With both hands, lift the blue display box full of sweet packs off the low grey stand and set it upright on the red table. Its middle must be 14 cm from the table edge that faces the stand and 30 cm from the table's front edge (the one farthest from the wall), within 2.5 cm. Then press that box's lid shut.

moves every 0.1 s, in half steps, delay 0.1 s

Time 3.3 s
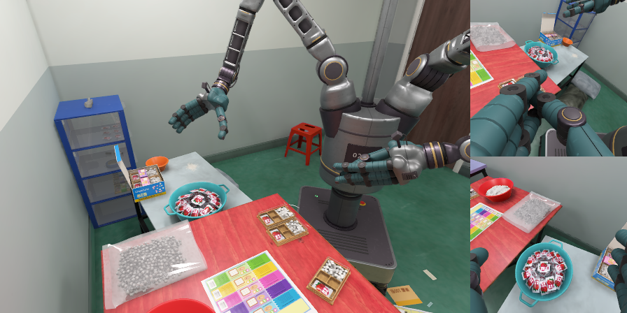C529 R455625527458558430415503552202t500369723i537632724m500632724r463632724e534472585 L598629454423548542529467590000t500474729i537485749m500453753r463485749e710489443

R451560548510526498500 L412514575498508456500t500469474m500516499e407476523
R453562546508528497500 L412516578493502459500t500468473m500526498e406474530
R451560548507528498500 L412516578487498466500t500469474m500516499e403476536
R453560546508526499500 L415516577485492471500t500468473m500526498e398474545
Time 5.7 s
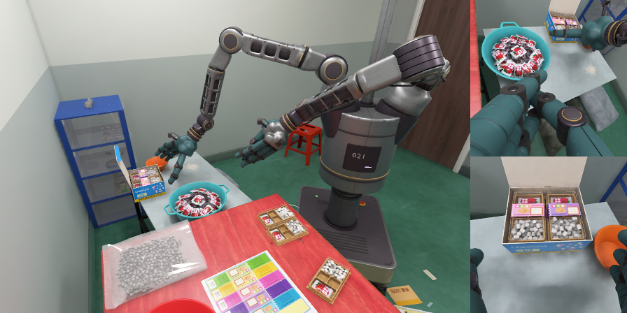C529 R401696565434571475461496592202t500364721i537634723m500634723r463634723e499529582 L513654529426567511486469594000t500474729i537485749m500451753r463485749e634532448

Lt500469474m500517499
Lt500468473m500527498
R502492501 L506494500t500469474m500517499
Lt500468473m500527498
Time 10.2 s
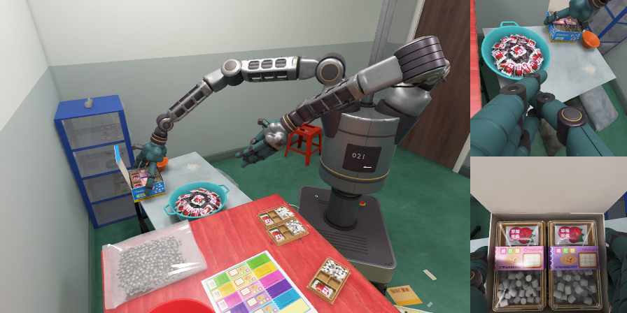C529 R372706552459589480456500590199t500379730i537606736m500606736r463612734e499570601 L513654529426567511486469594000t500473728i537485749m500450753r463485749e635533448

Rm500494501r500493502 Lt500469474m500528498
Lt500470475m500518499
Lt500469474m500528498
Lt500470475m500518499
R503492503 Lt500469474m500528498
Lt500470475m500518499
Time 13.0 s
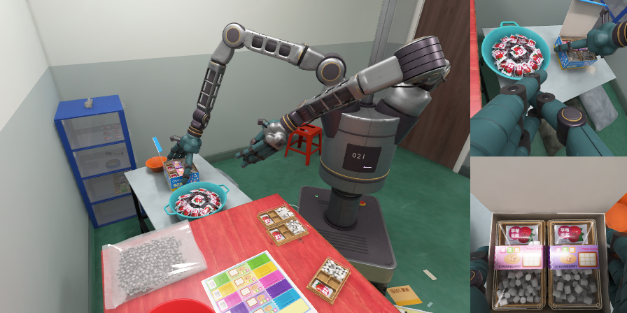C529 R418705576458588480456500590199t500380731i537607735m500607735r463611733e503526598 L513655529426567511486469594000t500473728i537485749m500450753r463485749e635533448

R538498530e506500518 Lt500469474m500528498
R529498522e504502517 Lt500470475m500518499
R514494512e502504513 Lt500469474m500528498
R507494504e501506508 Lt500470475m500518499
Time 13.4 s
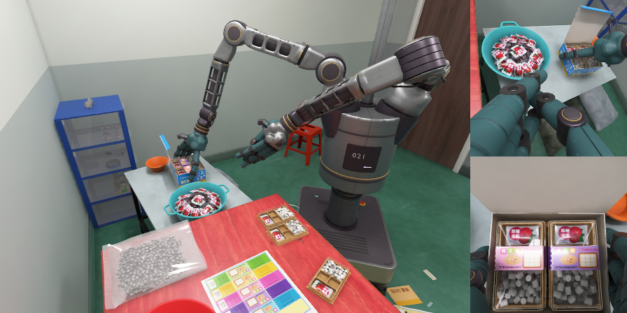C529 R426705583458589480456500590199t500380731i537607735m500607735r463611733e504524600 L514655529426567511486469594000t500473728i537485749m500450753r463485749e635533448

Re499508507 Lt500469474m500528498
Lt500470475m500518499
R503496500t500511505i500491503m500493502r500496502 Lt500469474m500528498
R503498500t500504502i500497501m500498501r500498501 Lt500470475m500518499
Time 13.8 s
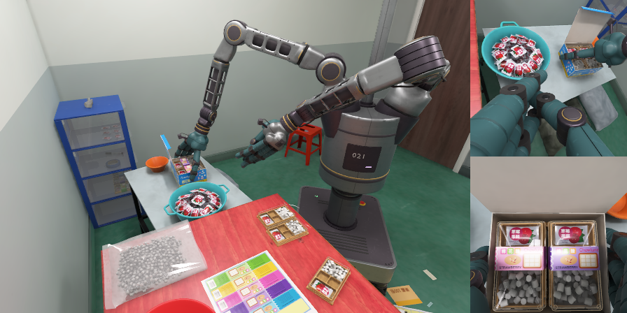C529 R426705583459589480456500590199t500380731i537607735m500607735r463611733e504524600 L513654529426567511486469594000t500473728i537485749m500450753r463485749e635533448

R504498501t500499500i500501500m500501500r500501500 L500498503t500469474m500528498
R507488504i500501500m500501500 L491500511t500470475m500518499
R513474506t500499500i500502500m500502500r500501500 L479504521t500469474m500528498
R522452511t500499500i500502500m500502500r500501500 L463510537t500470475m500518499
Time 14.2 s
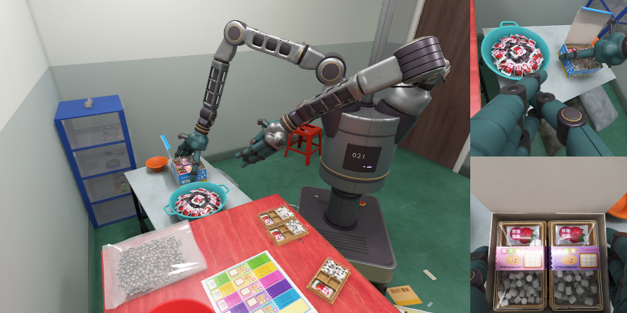C529 R427705583459589480456500590202t500377730i537608734m500608734r463614733e504524601 L513655530426567511486469594000t500473728i537485749m500450753r463485749e634533448

R530438518t500496498i500506500m500506500r500505500e524452518 L450516549500500500500t500469474m500528498
R531434537497498500500t500495497i500511498m500511498r500509499e538454554 L437524562t500470475m500518499
R527440557493496499500t500498499r500506499e546466579 L427528567t500469474m500528498
R518460565489492498500t500502501r500503500e534490574 L434530562t500470475m500518499
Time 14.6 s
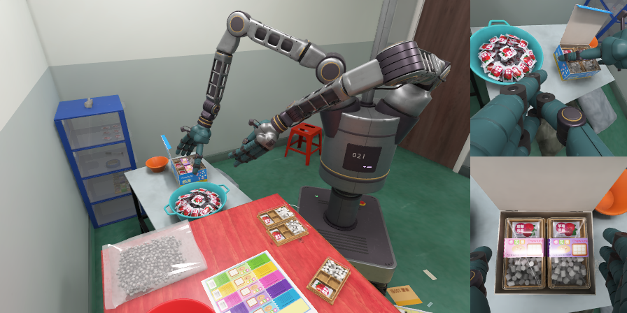C529 R431694588458589480456499590202t500374729i537615734m500615734r463619732e509513603 L502659539427567512486468594000t500473728i537485749m500450753r463485749e623537457

R510480559483490498500r500499500e512514544 L444526550t500469474m500528498
R505492552479488497500 L449522541t500470475m500518499
R501494557476488498500 L442532543t500469474m500528498
R499494565474486499500 L432542552t500470475m500518499
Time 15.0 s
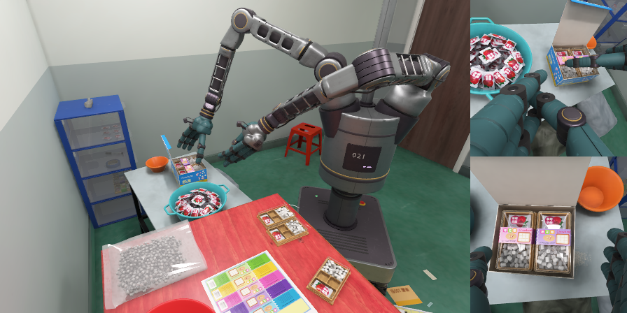C529 R433689599460586469450508586202t500376729i537620733m500620732r463621732e514512612 L489665549427567511486469594000t500473728i537485749m500450753r463485749e612543469

R499496575472484499500 L428556554t500469474m500528498
R499496575472484499500 L427562548t500470475m500518499
R497496571473486501500 L435564536t500469474m500528498
R496494563476488500500 L447560525t500470475m500518499
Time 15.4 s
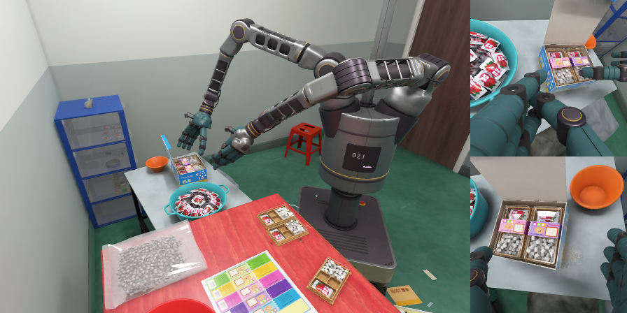C529 R433688612467580449442525577202t500376730i537620733m500620732r463621732e513525622 L474677559427568511486469594000t500473728i537485749m500449753r463485749e602553484

R500494555482490500500 L461548514500500503500t500469474m500528498
R499494544487494502500 L474536509t500470475m500518499
R499496528 L485518503t500469474m500528498
R498496511497502503500 Lt500470475m500518499
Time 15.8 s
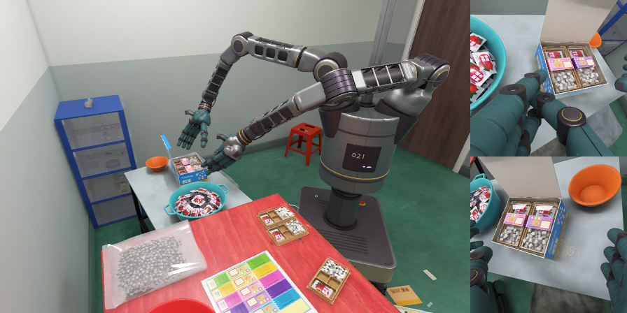C529 R432687623473572436436536568202t500376730i537620733m500620732r463621732e514540630 L465688563427568511486469594000t500473728i537485749m500449753r463485749e597564493

Lt500469474m500528498
Lt500470475m500518499
Lt500469474m500529498
R502496501 L502498501t500470475m500518499
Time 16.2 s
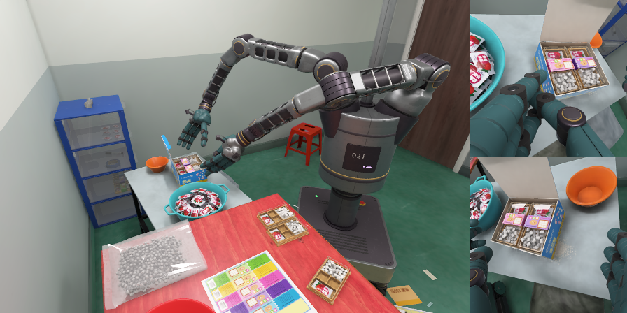C529 R432687624472571436436536568202t500376730i537620733m500620732r463621732e514541632 L464689563427567512486469594000t500473728i537485749m500449753r463485749e597565494

Lt500469474m500528498
R501498498 Lt500470475m500518499
Lt500469474m500528498
Lt500470475m500518499
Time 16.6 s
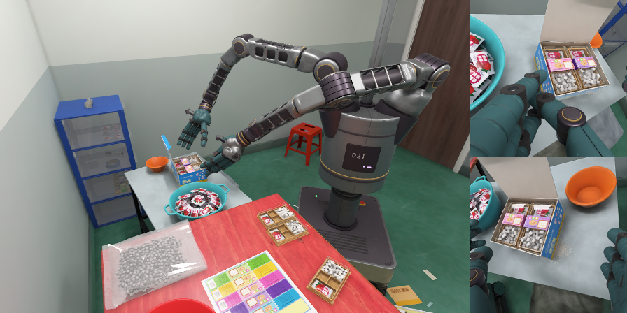C529 R432688624472571436436536568202t500376730i537620733m500620732r463621732e514542632 L464689563427567511486469594000t500473728i537485749m500449753r463485749e597566494

R502496501 Lt500469474m500528498
Lt500470475m500518499
Rt500504502i500498501m500498501r500498502 Lt500469474m500529498
Rt500530512i500488506m500489506r500484508 Lt500470475m500518499
Rt500584519i500454516m500453516r500450517 Lt500469474m500529498
Rt500633505i500417517m500416517r500417517 Lt500470475m500518499
Rt500661469i500404509m500403509r500404507 Lt500469474m500528498
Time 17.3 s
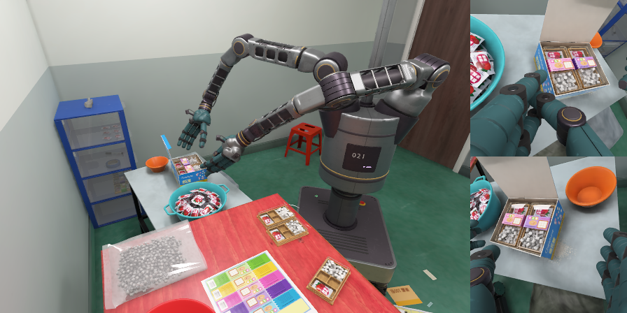C529 R432688624472571436436536568179t500401740i537608739m500608739r463605740e514542632 L464689563427567511486469594000t500473728i537485749m500449753r463485749e597566494

Rt500618463i500432501m500434502r500436501 Lt500470475m500518499
Rt500568467i500468498m500468498 Lt500469474m500528498
Rt500534478i500490499m500477497r500491499 Lt500470475m500518499
Rt500527482m500475498r500497500 Lt500469474m500529498
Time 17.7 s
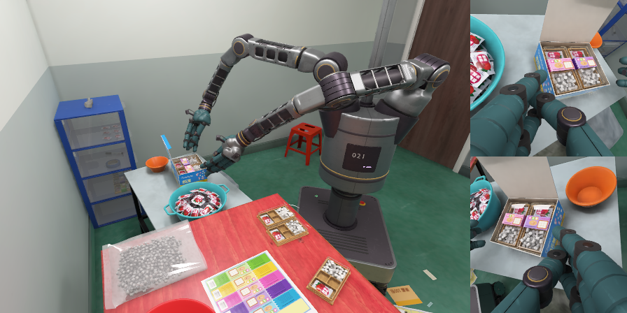C529 R432688624472571436436536568000t500526732i537518749m500546752r463517749e514542632 L464689563427567511486469594000t500473728i537485749m500449753r463485749e597566494

R500500497t500526481m500475498 L500498500t500470475m500518499
R494510495m500475498 L493508496t500469474m500529498
R486522488499502502500t500525480m500471498 L481522492500502500500t500470475m500518499
R477538483t500526479m500472498 L469536487t500469474m500529498
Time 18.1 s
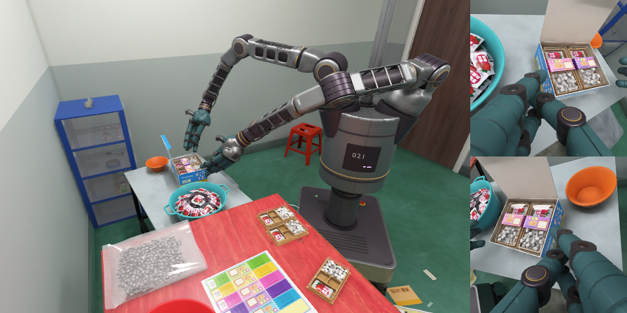C529 R431689624472571436436536568000t500528731i537515749m500549753r463515749e514543632 L463690563427567512486469594000t500473728i537485749m500449753r463485749e597566494

R473548479499504502500t500525479m500471497 L461542485500504500500t500470475m500518499
R470554477t500526478m500472497 L456550484t500469474m500528498
R471552475500504503500t500528476m500475498 L455548482t500470475m500518499
R479542472t500534470 L461542493t500470474m500528498
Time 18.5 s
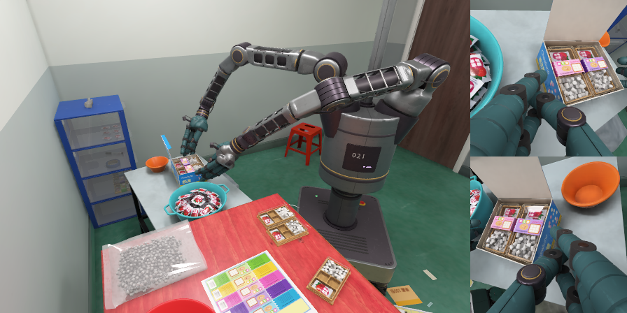C529 R426698620471570435437537569000t500527730i537515749m500548753r463515749e512554630 L455699560428568514488468594000t500473728i537485749m500449753r463485749e595573501

R489530470t500530472m500480499 L468526504500500503500t500471476m500518499
R502514470m500473498 L477512517t500470475m500528498
R509502471502502501500 L485502524t500471477m500518499
R513496479t500525477 L489496525t500470476m500528497
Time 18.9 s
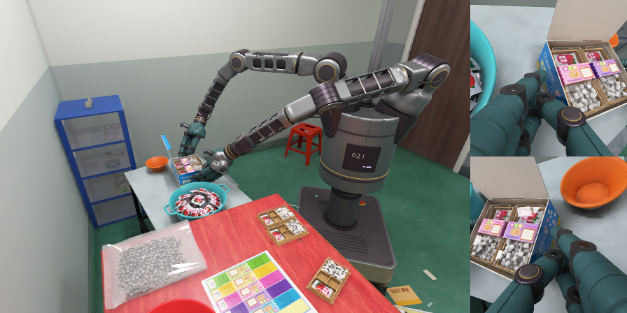C529 R422706614470570435437536569000t500531726i537515749m500553753r463515749e510560628 L448707560428567515489468594000t500473728i537485749m500449753r463486749e593580511

R510494485t500526476 L494496519t500471478m500518499
R508496491t500525477 L500496513t500469476m500528496
Ri500497499 Lt500467475m500518498
Rt500526476i500496499r500495499 Lt500468474m500527497
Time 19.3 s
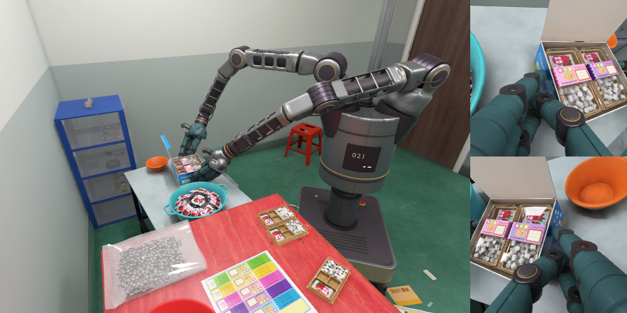C529 R424706611468571437438535570000t500531726i537518750m500551753r463518750e510556628 L446706563427567514488468594000t500471727i537483749m500448753r463483749e592580516

Rt500525477i500495498 Lt500478482i500504499r500504499
R504498493t500526477i500494498r500494498 Lt500482484m500531498
R506498490t500527476i500493498r500493498 L501498508t500483484i500505499r500505499
R508496488t500526478r500493498 L500496513t500482483i500505499r500505499
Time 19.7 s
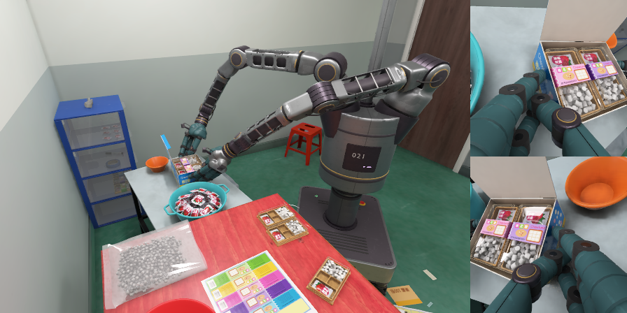C529 R424706611468571437438535570000t500531726i537518749m500550753r463518749e510555628 L446706563427567513488469594000t500465724i537483749m500447752r463483749e591580517

R508486488t500526477r500492498 L500486513t500482483m500529499r500506499
R506472490t500527476i500492498r500491498 L499472510t500478481i500507498m500529499
R506452490i500491498r500489497 L501452508t500473475i500508498m500528499r500509498
R506436490t500528475i500490498r500488497 L502434510t500475479i500509498m500530498
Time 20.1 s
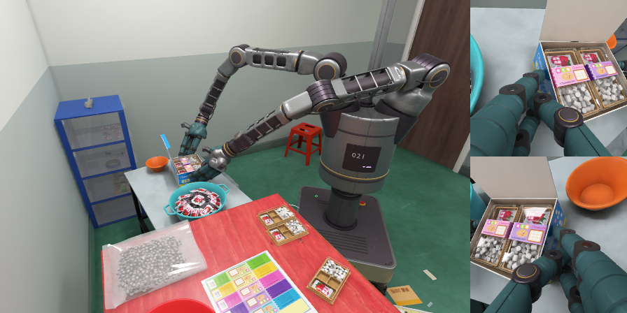C529 R424704611468571437438535571000t500531726i537519749m500550753r463519750e510553628 L446705564427567513488469594000t500467725i537482750m500446753r463481750e591578517

R506420490t500532472i500489498r500487497 L502420510t500472476i500509498r500509498
R506412490t500535469i500488498r500487497 L501410508t500470475i500510498m500530497r500510497
R506408490t500531473i500488497r500486497 L501406508t500467477i500511497r500511497e496424505
R505410488t500526476i500488497r500486497 L501408511t500475480m500525498r500512497e497430510
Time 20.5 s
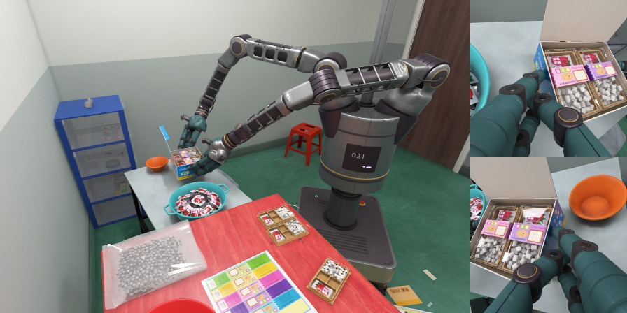C529 R424688611467571438439534572000t500533725i537517750m500552753r463517749e512535626 L446688563427567513488469594000t500465724i537482750m500446752r463481750e591562512

R505420488t500525477 L500418513t500482484i500512497m500530497r500513497e497438516
R506434487t500524478i500489497r500487496 L500432513t500486485m500534498e498450517
R505452485t500525477i500489497 L500448513t500482482i500512497r500514496e498468514
R505466485t500524478 L501462514t500484484r500514496e498480514
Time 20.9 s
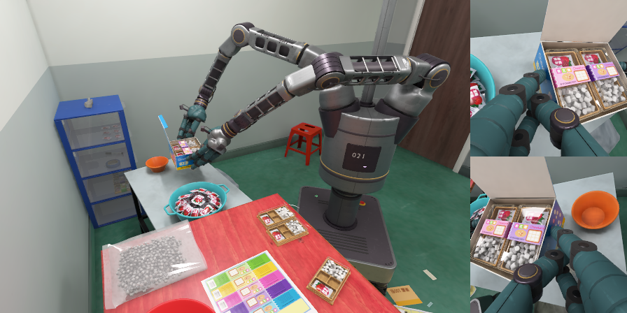C529 R424674611467572438439534572000t500532725i537516749m500552753r463515749e514526624 L446676563427567512487469594000t500464724i537483749m500445752r463482749e591551512

R505484485t500525477i500489497 Lt500480481i500512497r500515496e500494513
L498488514t500482484i500512497m500530499
Lt500476479
Rt500525478r500488497 Li500512496m500528499r500514496
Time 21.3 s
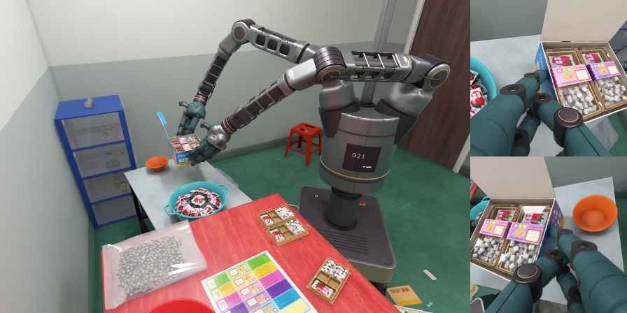C529 R424671611468571438439534571000t500532725i537515749m500552753r463515748e514523623 L446672563427568512487469594000t500466724i537484749m500446752r463484749e591547513

R507496485t500526477 Lt500469473m500531498
R508496481t500525478 L502492513t500463473i500512496r500514496
R512496474t500526477 L506492505t500475479i500511497m500531497
R518498460t500525478 L511492491t500480482i500512497
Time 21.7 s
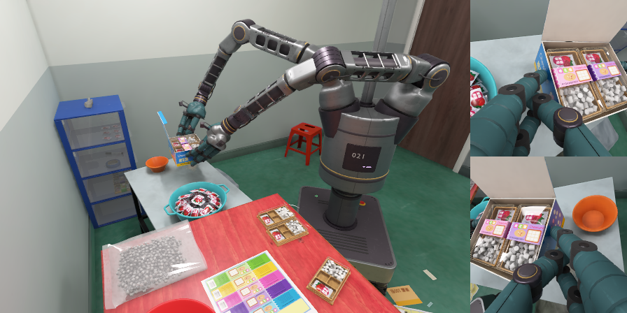C529 R424670611467571438439534571000t500532725i537515749m500552753r463515749e514523623 L446672563428568512487469594000t500464724i537486748m500443752r463485749e592547513

R524496444t500526477 L518492476t500484484i500513497m500535497
R531496429t500525478 L525492461i500512497
R539496415t500526477r500487497 L534492445t500480482i500511497m500531498
R546496403t500525478 L540494434t500477479e529508417
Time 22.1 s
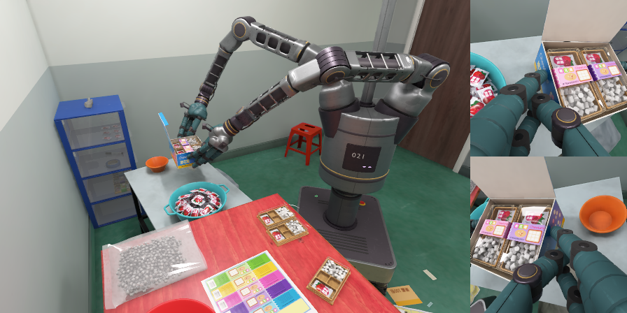C529 R428670604467571438439534571000t500532725i537515749m500552753r463515749e515519621 L449671556427568511487470594000t500464724i537486749m500446752r463485749e594546505

R551496394t500526477i500488497 L545494423t500482483e534508411
R554496388t500525478 L548496420t500481482r500514497e540508410
R556496385t500526477r500488497 L549494415t500483484m500532499e544508411
R555496384t500525478 L549496415503502500500t500479481i500510498
